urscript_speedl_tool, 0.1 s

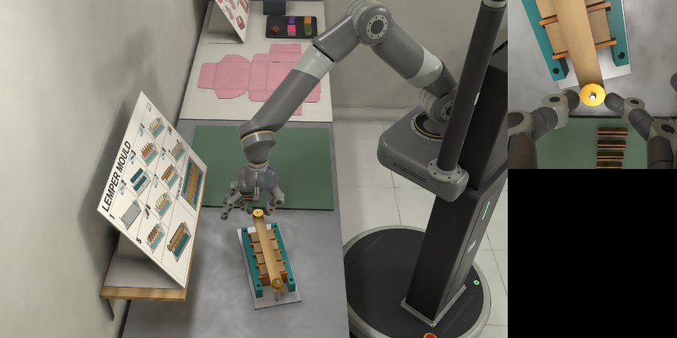R -8 1174 1101, 0 100 1, -100 0 9, 28, tips 0 -27 175, 30 96 176, 0 24 178, -30 96 176. Base. Camera 1269, -1 68 74, 100 2 0

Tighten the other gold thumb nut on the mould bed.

speedl(in_tool([0.000, 0.000, 0.000, 0.00, 0.00, 0.00]), a=5)
rq_move(196)
set_thumb([0.000, 0.000, 0.000])
set_index([0.000, 0.014, -0.016])
set_middle([0.000, 0.000, 0.000])
set_ring([0.000, 0.014, -0.016])
set_base([0.000, 0.000, 0.00])
